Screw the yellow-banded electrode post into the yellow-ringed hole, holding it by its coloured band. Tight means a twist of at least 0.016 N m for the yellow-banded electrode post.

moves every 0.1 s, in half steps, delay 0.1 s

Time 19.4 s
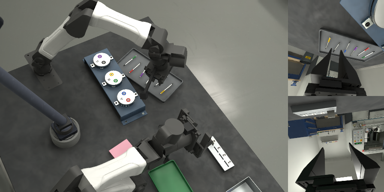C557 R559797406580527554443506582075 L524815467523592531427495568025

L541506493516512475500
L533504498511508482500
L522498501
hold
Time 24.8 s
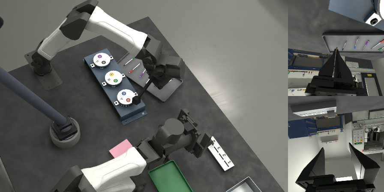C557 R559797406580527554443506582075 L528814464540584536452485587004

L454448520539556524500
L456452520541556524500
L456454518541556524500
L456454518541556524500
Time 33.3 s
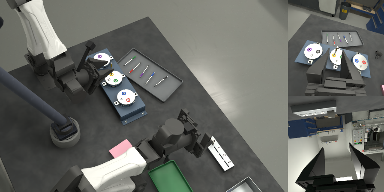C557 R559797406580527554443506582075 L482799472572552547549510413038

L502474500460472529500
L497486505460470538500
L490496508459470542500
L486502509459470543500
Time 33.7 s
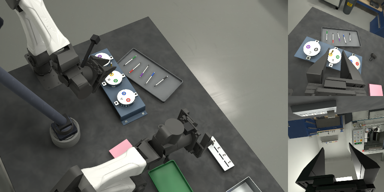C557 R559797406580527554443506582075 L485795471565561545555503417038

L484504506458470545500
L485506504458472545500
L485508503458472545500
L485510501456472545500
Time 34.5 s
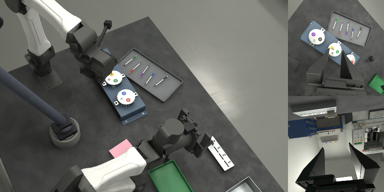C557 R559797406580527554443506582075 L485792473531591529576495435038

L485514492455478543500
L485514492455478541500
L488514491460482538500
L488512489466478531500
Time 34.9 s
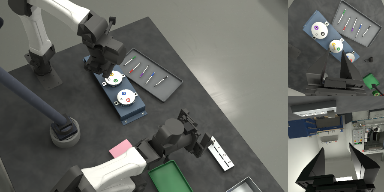C557 R559797406580527554443506582075 L485793474514598515583497445038

L489508487472448522500
L491506487480410514500
L492502490488370507500
L493502494493340504500
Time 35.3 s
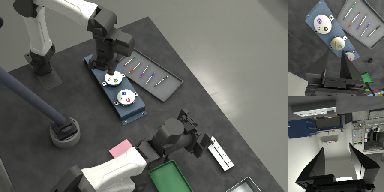C557 R559797406580527554443506582075 L484794474502600503590500457038

L493502496497320503500
L492502498498308501500
L490500498500304502500
L491500496500302502500
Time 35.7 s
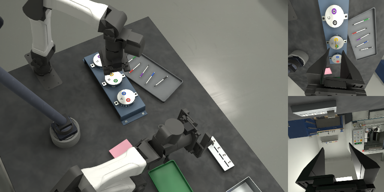C557 R559797406580527554443506582075 L485795473500600501598500519038

L491498494500302502500
L492498490500302502500
L495498488500302502500
L497498487499302504500
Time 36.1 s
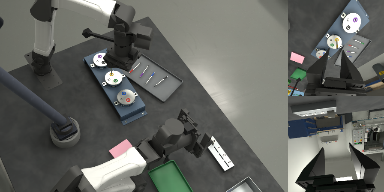C557 R559797406580527554443506582075 L484795474500600500556500583038

L499498485499302504500
L501498486500302502500
L501498486500302502500
L497498489500302502500
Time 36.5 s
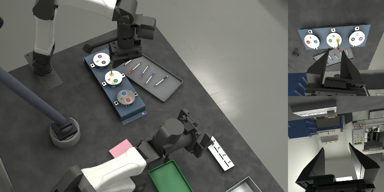C557 R559797406580527554443506582075 L484795474500600500481500598038

L497494489500302500500
L502490490500300498500
L506490491500300498500
L508494494500308498500
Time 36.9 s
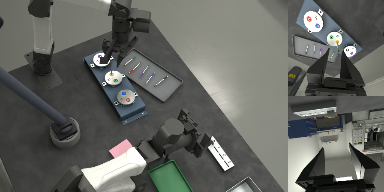C557 R559797406580527554443506582075 L483795473498600501417498556038

L509496498500344498500
L508498500498386500500
hold
hold
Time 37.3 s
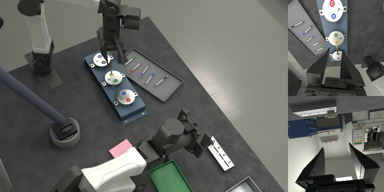C557 R559797406580527554443506582075 L483794473499600500401499490038

hold
L499498498498486500500
hold
hold
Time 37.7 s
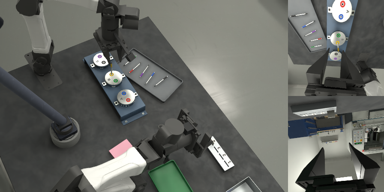C557 R559797406580527554443506582075 L484795473499600500404499473038

L493506502501496496489
L492516506503496495500
L490522508
L490524508504498493500
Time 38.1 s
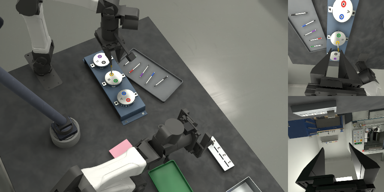C557 R559797406580527554443506582075 L484795473498600500404499472027

L492522508
L494518507
L497514505
hold
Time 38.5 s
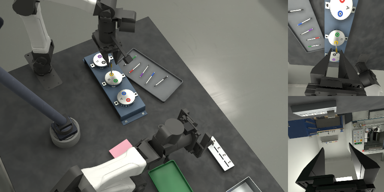C557 R559797406580527554443506582075 L481799473499600501404499472027

hold
hold
L503500505
hold
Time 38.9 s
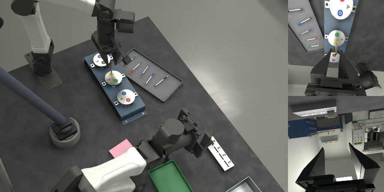C557 R559797406580527554443506582075 L481800473500600501404500472027

hold
L499498504503544497473
L499498504502590499500
L501500504504636499500
L505500505504670501500
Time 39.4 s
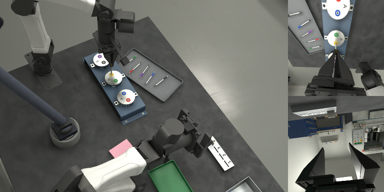C557 R559797406580527554443506582075 L481800474501600502401501484004

L505500505504690501500
L505498503502700500500
L503498503502706500500
L504498501502708500500
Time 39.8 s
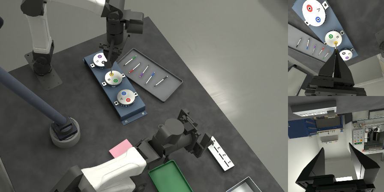C557 R559797406580527554443506582075 L481800474500600502414499552004

L504500501501710502500
L502500499501710504500
L501500496501710506500
L499500496502710509500
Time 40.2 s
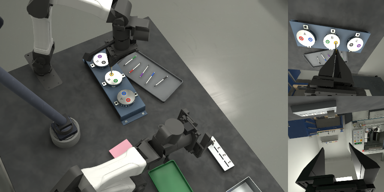C557 R559797406580527554443506582075 L482799475503600504480497598004

L499502496502710511500
L497502495503708511500
L495502495503708513500
L491502496505708514500
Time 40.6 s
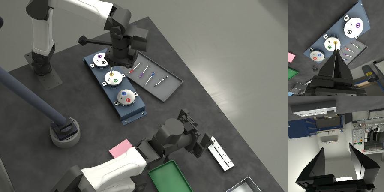C557 R559797406580527554443506582075 L483799475505600504560494580004

L488502497505708514500
L486502497505708512500
L486502499507708512500
L484502500507700512500
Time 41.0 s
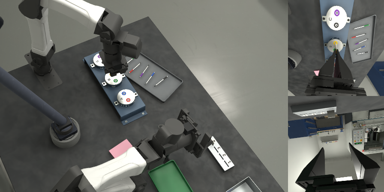C557 R559797406580527554443506582075 L483799474506600502599494510004

L484504500507662512500
L483504502508610510516
L483504504506528510500
L482504506504450507500
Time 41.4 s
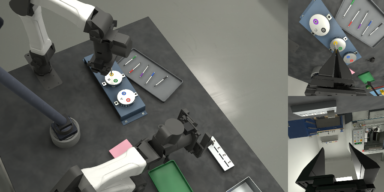C557 R559797406580527554443506582075 L484799473505600500584496446004

L480504505501388506500
L480504505499344504500
L481504504499318504500
L481504502498304501500
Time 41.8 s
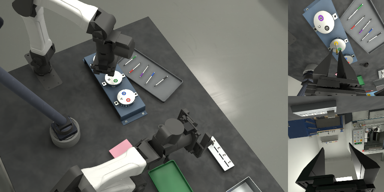C557 R559797406580527554443506582075 L483800474504600501597497475020

L488498499496296499500
L490496500497292497500
L490498500497290497500
L491498496497292497500
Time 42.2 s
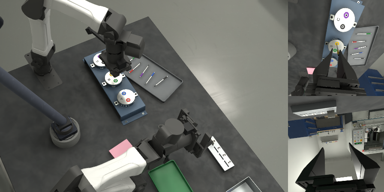C557 R559797406580527554443506582075 L482800475503600502591497542020

L492498492497292497500
L495498488497292497500
L497498487497292497500
L501496488497292497500
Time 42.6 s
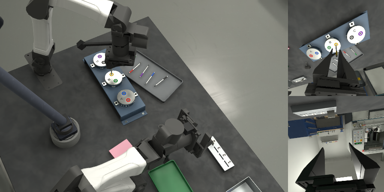C557 R559797406580527554443506582075 L481800475502600502520497598020

L503496488495292497500
L500496490495292495500
L496494493495292495500
L498494491495292495500
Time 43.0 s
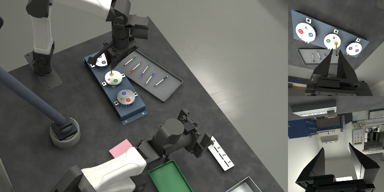C557 R559797406580527554443506582075 L481800475501600503441498581020

L502494492496292493500
L505496495495298495500
L507498498497336497500
L508498502497382497500
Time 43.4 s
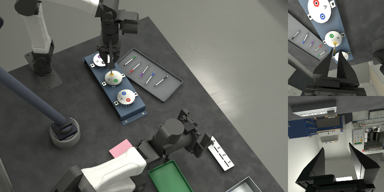C557 R559797406580527554443506582075 L480800473502600503403501523020

hold
hold
hold
hold
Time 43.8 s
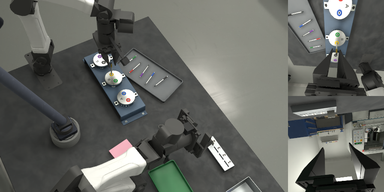C557 R559797406580527554443506582075 L482800474502600503403503476020

L494498499500538502480
L492498498501586502500
L492498498501634504500
L498498500503668503500
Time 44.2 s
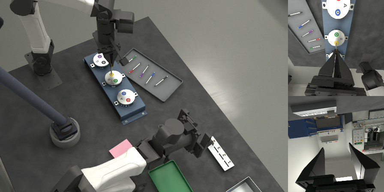C557 R559797406580527554443506582075 L481800474502600503401502484004

L498498500501690504500
L499498498501700504500
L499498498501706504500
L497500495501710504500
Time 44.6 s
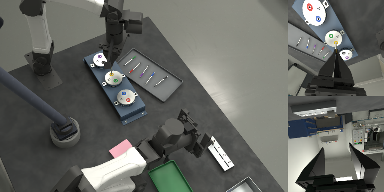C557 R559797406580527554443506582075 L481800474501600504414499551004

L498498493501712506500
L496500493500712508500
L494500490500712510500
L492500490501710513500
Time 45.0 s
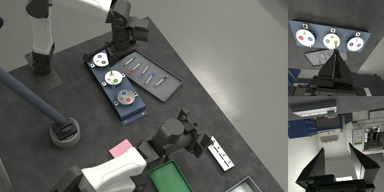C557 R559797406580527554443506582075 L482799475504600505480496598004

L490500489501710515500
L488502489503708515500
L486502490504708517500
L484502490504706517500
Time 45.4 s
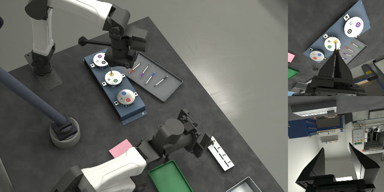C557 R559797406580527554443506582075 L483799475506600504560493580004

L482502491504708515500
L481502493504708515500
L481502495506708516500
L478502497508700516500
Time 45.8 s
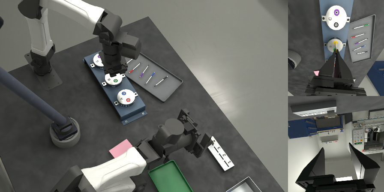C557 R559797406580527554443506582075 L483799474507600503599493510004

L478502497507662514500
L478502499507608512516
L477502501503528511500
L479504501502452509500
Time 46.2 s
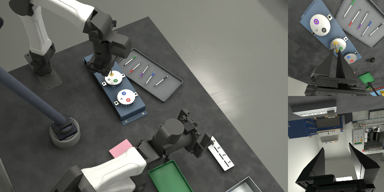C557 R559797406580527554443506582075 L483799474505600501584496446020

L486504499499390504500
L488504499498346501500
L488502499496318501500
L487500501496304499500
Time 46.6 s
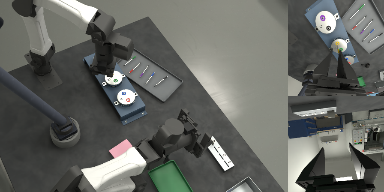C557 R559797406580527554443506582075 L482800474503600502597498475020

L487498501495296497500
L487498501495292497500
L486498499494292499500
L487498493494292499500
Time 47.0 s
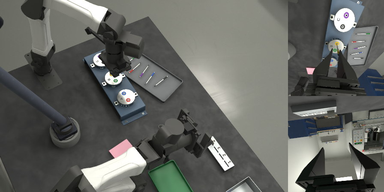C557 R559797406580527554443506582075 L482800475503600503585496552020

L490498489494292499500
L493498486494292499500
L497500485494292499500
L502498484495294497500
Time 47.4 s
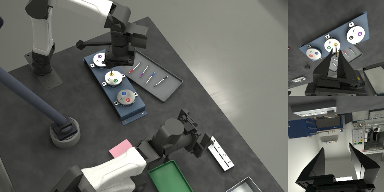C557 R559797406580527554443506582075 L480800475503600503519497598020

L502498484495294497500
L499498485495292497500
L497496489495292495500
L498494489494292492500
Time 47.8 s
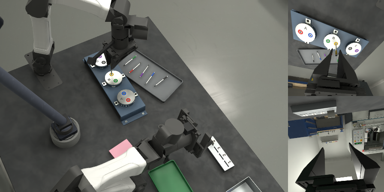C557 R559797406580527554443506582075 L481800474501600503450498587020

L502494492494292492500
L505496495494298492500
L509496498495336495500
L510498500495380497500
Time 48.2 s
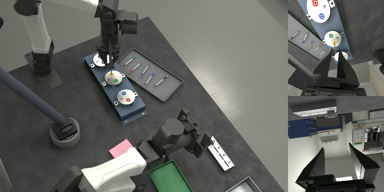C557 R559797406580527554443506582075 L479800473502600503401502513020

hold
hold
hold
hold
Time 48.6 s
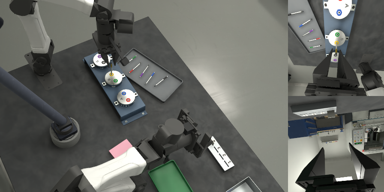C557 R559797406580527554443506582075 L481800474502600503403503476020

L495498497500538502480
L493498496500586502500
L493500496501634504500
L499500498501668504500
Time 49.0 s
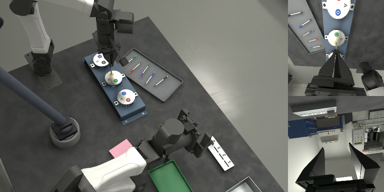C557 R559797406580527554443506582075 L481800474502600503401503484004

L499500498501690506500
L499500498501702506500
L499500496501708506500
L498500493501712504500
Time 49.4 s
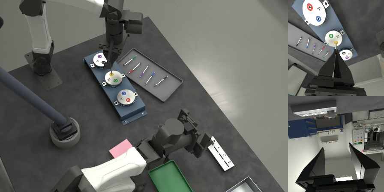C557 R559797406580527554443506582075 L481800474501600504414499551004

L496500493501712506500
L496502491500712508500
L494502490500710510500
L492502490499710512500
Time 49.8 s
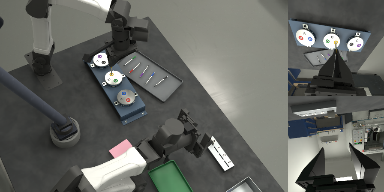C557 R559797406580527554443506582075 L482800475504600506480495598004

L490504489501710515500
L488504489502710517500
L486504488504708517500
L482504489504708517500
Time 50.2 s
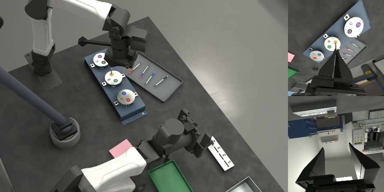C557 R559797406580527554443506582075 L483799475507600504551493586004

L480504491504708517500
L479504493504708515500
L479504495506708516500
L476504496508700516500
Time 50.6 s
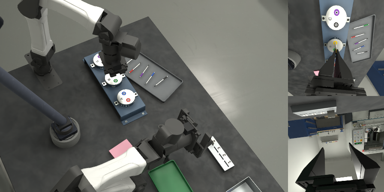C557 R559797406580527554443506582075 L483799474507600503598493520004

L476504496509662514500
L476504498507608514516
L477504501505528512500
L477504501502452511500
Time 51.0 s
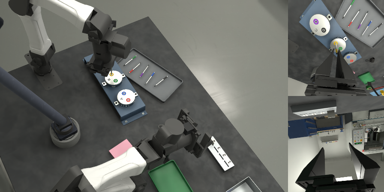C557 R559797406580527554443506582075 L483799473506600501584496446020

L484502498497390503500
L486502497497346503500
L486502497496318501500
L486502499496304501500
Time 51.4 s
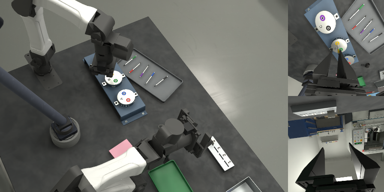C557 R559797406580527554443506582075 L482800474504600502597497475020

L486500499494296499500
L485500501494292499500
L484500498494290499500
L485500494494290499500
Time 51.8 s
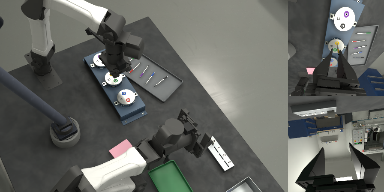C557 R559797406580527554443506582075 L482800474504600503591495542020

L488500489494292499500
L493498488494292499500
L497498487495292497500
L501498486495292497500
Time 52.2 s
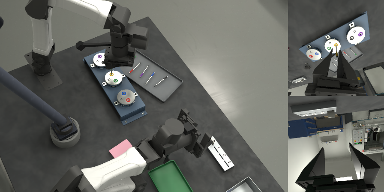C557 R559797406580527554443506582075 L480800475503600503530496595020

L501498486495294497500
L499496487493294494500
L496496491493292494500
L500492492494292492500
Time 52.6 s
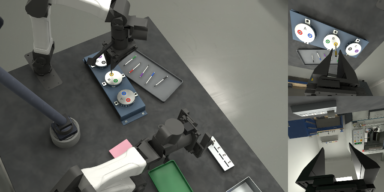C557 R559797406580527554443506582075 L480801474501600504441498581020

L504492491494292492500
L508496494493298494500
L507498496495336495500
L506500499495380497500
